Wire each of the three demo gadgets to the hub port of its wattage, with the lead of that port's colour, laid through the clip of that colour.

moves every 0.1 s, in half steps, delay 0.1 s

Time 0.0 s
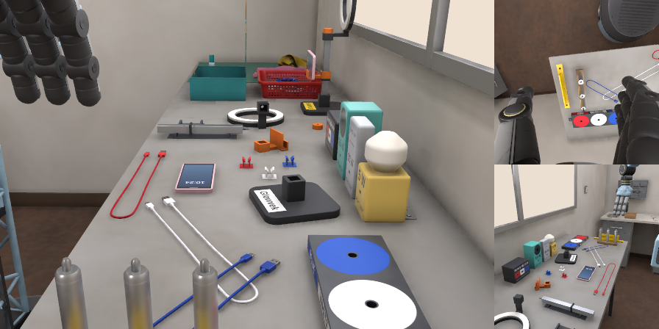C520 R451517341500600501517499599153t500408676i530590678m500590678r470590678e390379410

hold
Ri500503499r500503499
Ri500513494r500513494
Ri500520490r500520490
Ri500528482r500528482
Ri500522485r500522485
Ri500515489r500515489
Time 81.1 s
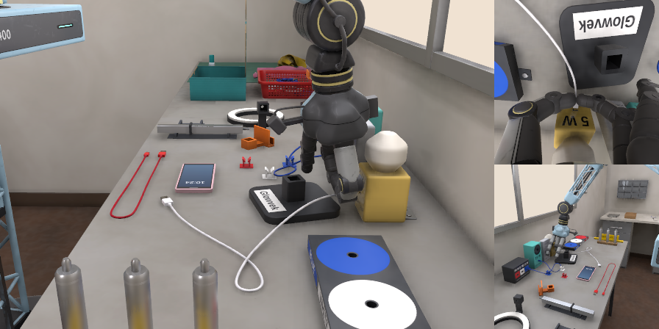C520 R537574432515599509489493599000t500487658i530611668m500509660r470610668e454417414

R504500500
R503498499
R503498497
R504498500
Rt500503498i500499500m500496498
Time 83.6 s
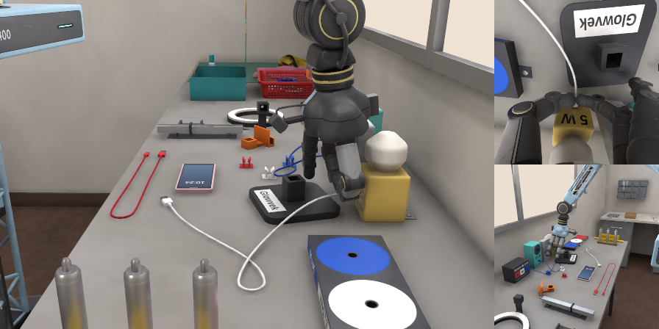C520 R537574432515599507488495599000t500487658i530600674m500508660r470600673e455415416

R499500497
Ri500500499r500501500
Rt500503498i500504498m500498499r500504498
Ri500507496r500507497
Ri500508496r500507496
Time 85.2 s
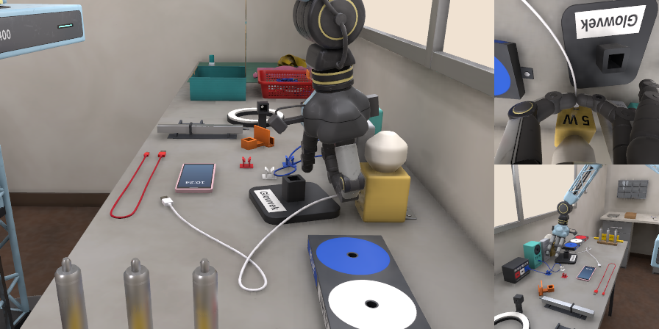C520 R537574431515599507489495599000t500487658i530614666m500509661r470610668e455415416

R504500500i500498501
R506500500
R506500500500498500500
hold
Ri500499501
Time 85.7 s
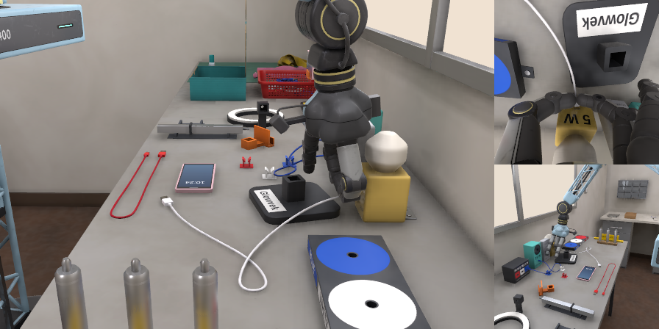C520 R538574431515599507488495599000t500487658i530612667m500509661r470610668e455416416

Ri500498502m500495497r500499501
Ri500496503r500497502
Rt500503498i500495503m500494496r500495503
R502498505i500497502r500494503
R501498509503500499500i500496502r500494503
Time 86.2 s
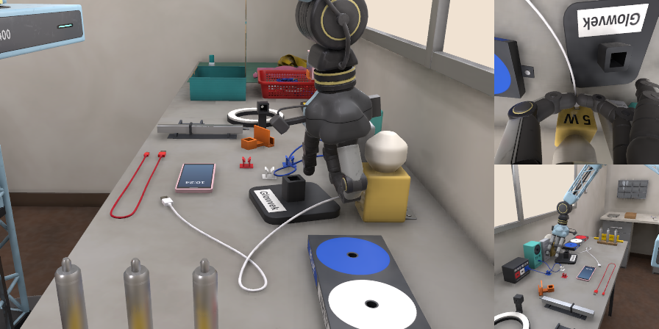C520 R538574431515599507488495599000t500487658i530607670m500509661r470607670e455416416

R500498511503498499500i500496502
R501498509
R503498510502498501500i500496502m500495497r500498501
R503498510
hold
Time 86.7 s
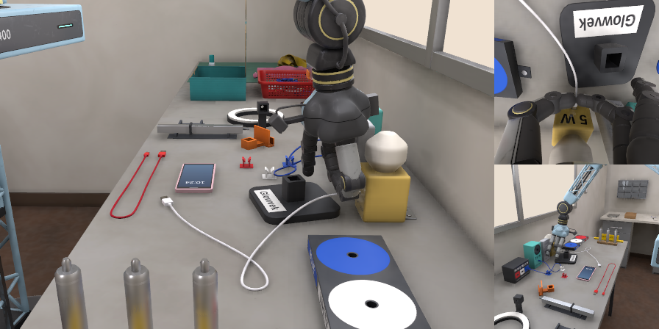C520 R537573432515599509487493599000t500487658i530603672m500509660r470602673e454416415

hold
R506498507
R508500506500498500500
hold
R511498505
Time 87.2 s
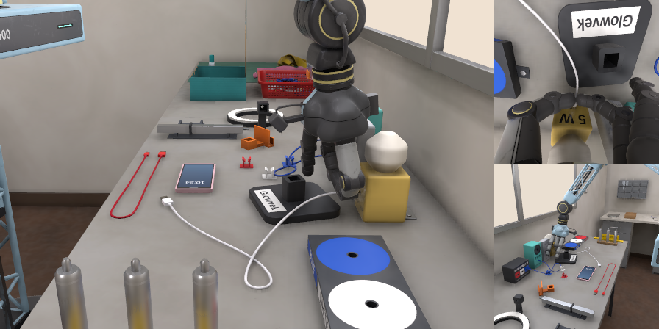C520 R537573433514599509487493599000t500486658i530601673m500509660r470601673e454416415

R511498505
R511498505501498498500
hold
hold
R509498504500498500500
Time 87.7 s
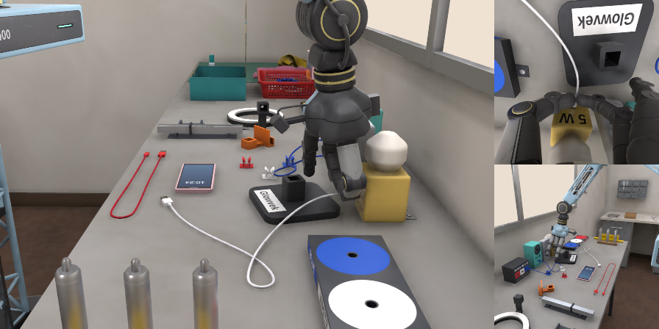C520 R538574433514598509486492599000t500486658i530601673m500509660r470601673e454417414

hold
hold
R511496505
R516496504500496500500
hold
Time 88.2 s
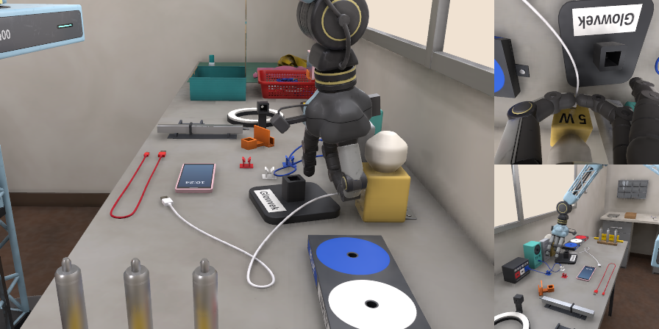C520 R538573433514599510486492599000t500486658i530601673m500509660r470601673e454417414

R517498505499496497500
R516498504499496497500
R517498505
hold
R517498505
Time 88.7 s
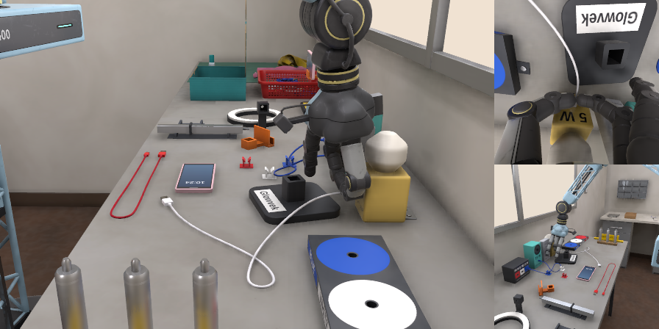C520 R539573432514599510484493598000t500487657i530601673m500509660r470601673e454418414

hold
hold
R519498506
R521498506
hold
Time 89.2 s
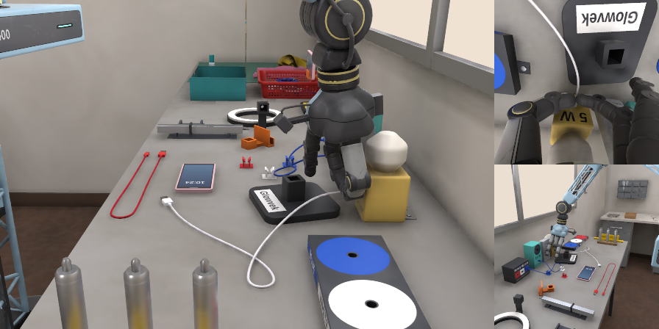C520 R539573432514599509484493598000t500487657i530601673m500509660r470601673e454418414

hold
R513498505t500505498i500498501m500492495r500498501
R507498505t500504498m500493496
R501500503t500501500i500499500m500498499r500499500
R497500503t500499500i500501499m500501500r500501499
R497500503
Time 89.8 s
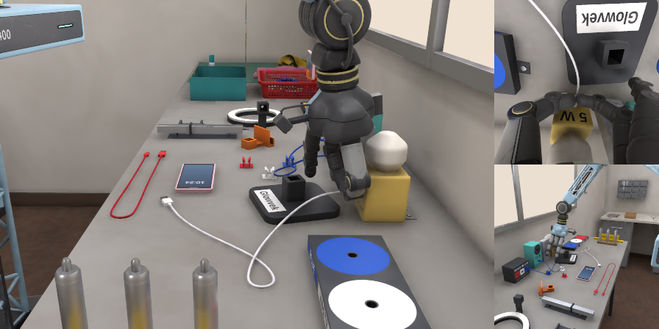C520 R539573432514598510484493598000t500487657i530599674m500509660r470599674e454417414

R495500502m500502500
R495498502500498500500t500499499i500501500m500502500r500501500
Rt500497499m500504500
Rt500496499
Rt500497500i500504498m500504500r500504498
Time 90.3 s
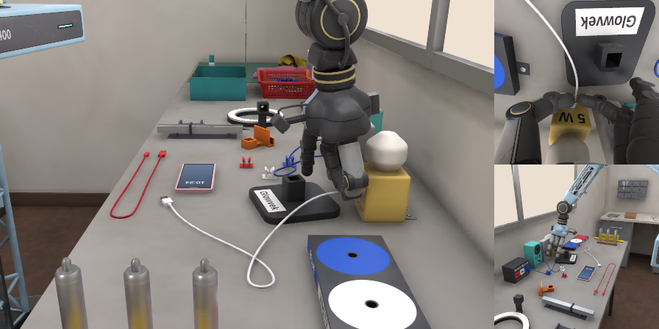C520 R538573433515598510483493598004t500485657i530601673m500512660r470601673e453417413

Rt500499501i500513492r500513493
Ri500516489r500517489
R498498499t500502501i500519486m500498500r500519486
R489480500500496500500t500501500m500498499r500512490
R478462500500490500500t500503499i500503498m500495498r500502498
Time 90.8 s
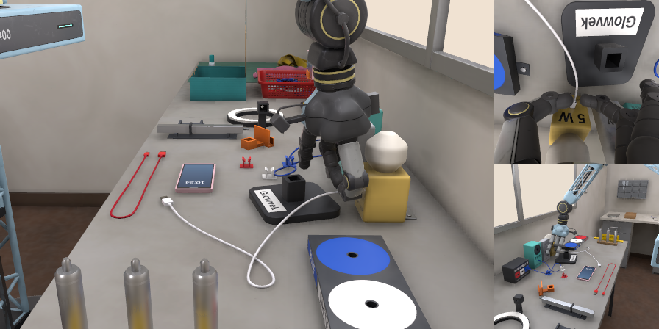C520 R538573433514598510483493598010t500482658i530617663m500515660r470618663e453417413

R466450499502480501500t500503500i500503498m500498500r500503498
R457452500502468501500t500501499i500501500m500498499r500501500
R442460500502454501500t500500501i500503498m500500501r500503498
R431472504502446501500t500500499m500499500
R434484503504446502500t500502499i500497502m500496499r500497502
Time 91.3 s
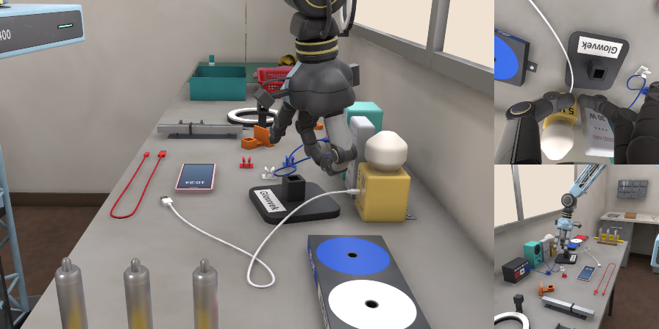C520 R526561433511598514455492589004t500485658i530624658m500512659r470624657e438409404

R438496503503452503500t500501500i500500499m500499500r500500499
R435504506501450503500i500501499m500501501r500501499
R429506510501444503500t500500501m500503501
R421508509503438503500
R417512507503436503500
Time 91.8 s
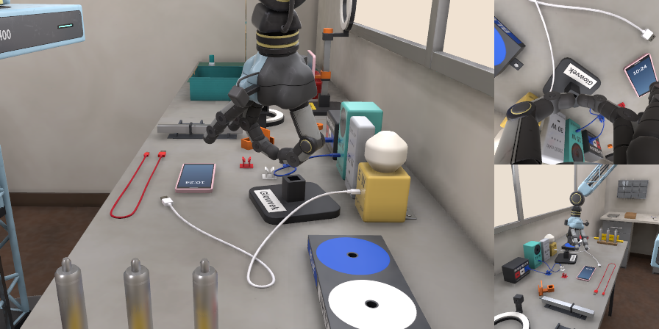C520 R510560435503598518422491561003t500486657i530625657m500511660r470625657e429411396

R416514509501434503500
R415514513501434503500
R415516513500434504500
R416518511500434504500
R417518512500434504500e483512482
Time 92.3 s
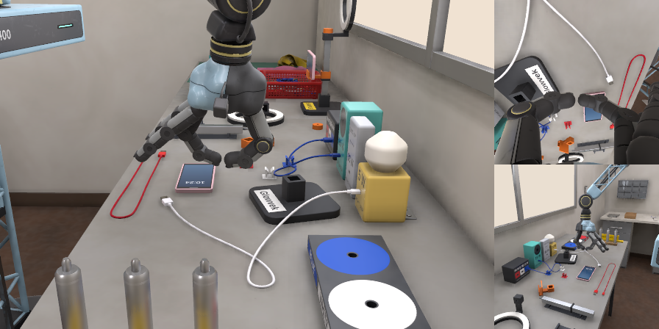C520 R487564437490598517401489505004t500485658i530625657m500512660r470625657e421414389

R419516512500436504500e485510485
R431512511501446503500e485514483
R449510509501462503500e472540463
R472506504499480502500e476542464
hold
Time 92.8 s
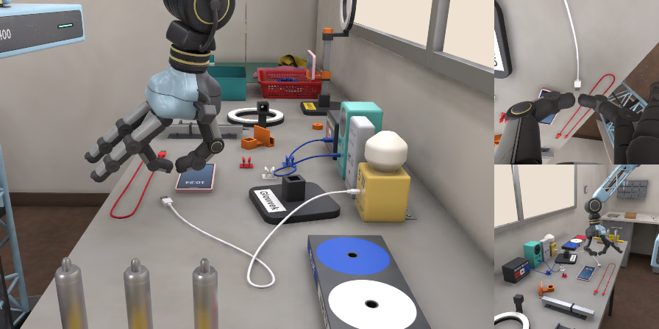C520 R468567440481598510412487455004t500485658i530625657m500512660r470625657e415419383

R502498501
hold
R501502498
R502518496
R503534493500502500500
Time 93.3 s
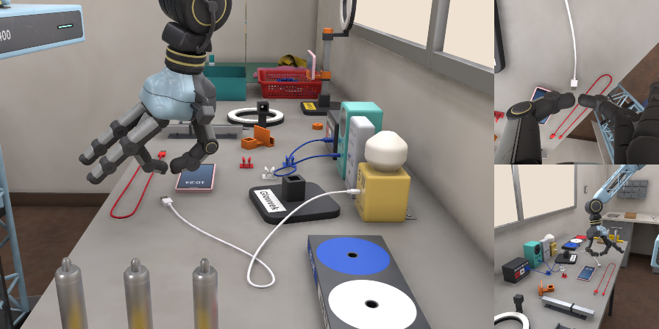C520 R467568440480598509413486453004t500486658i530625657m500512660r470625657e414422381

R505548489502504501500
R503552488500506500500
R502544490e513536488
R502532494e510528491
R501524498
